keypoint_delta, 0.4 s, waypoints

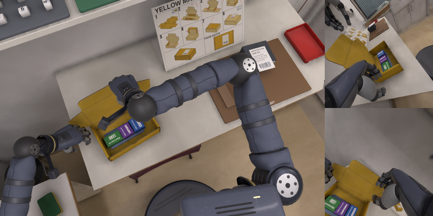R -133 781 331, -8 99 12, -53 -15 84, 28, tips 15 26 124, 21 67 125, 4 69 125, -13 70 122, -28 73 109. L -298 943 207, 0 100 0, -79 0 -61, 31, tips 15 -24 124, 21 -70 126, 4 -69 125, -13 -70 122, -28 -72 109. Base. Camera 1945, 0 94 35, 100 0 0

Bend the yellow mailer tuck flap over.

R463497561505500484500503492t500498501i500502500m500500500r500500500l500500500 L548540536493500503506500500t500500500i500500500r500500500l500500500 B500500500
